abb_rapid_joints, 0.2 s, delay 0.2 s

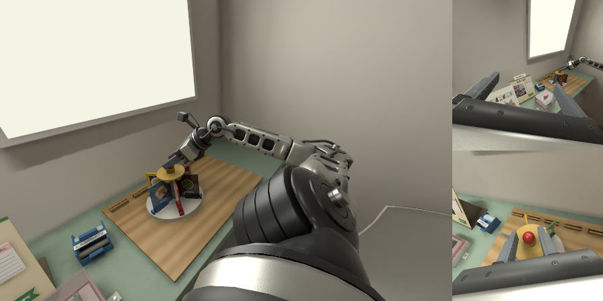R joints 127 117 -118 114 -88 52 -18, 403 -475 175, 77 19 -61, 25 -97 0, 40. L joints 19 58 46 135 -63 74 -11, 304 240 439, 60 -79 -11, -79 -57 -22, 110. Torso joints 332. Base. Head -70 28. Camera 71 -86 473, 29 -83 -47, -94 -33 0
T_ROB_R: MoveAbsJ [127.3,117.0,-117.7,114.1,-87.7,51.6,-18.2], vmax, fine, tool0;
T_ROB_R: g_MoveTo 40.0;
T_ROB_L: MoveAbsJ [19.3,57.9,45.6,134.9,-62.7,73.7,-10.6], vmax, fine, tool0;
T_ROB_L: g_MoveTo 110.0;
Set_torso [331.7];
Set_base [0.0,0.0,0.0];
Set_head [-70.4,28.3];

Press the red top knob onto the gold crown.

T_ROB_R: MoveAbsJ [127.6,123.9,-106.9,117.2,-83.8,62.8,-21.2], vmax, fine, tool0;
T_ROB_R: g_MoveTo 50.0;
T_ROB_L: MoveAbsJ [19.3,57.8,45.7,134.9,-62.7,73.7,-10.6], vmax, fine, tool0;
Set_head [-70.3,28.3];
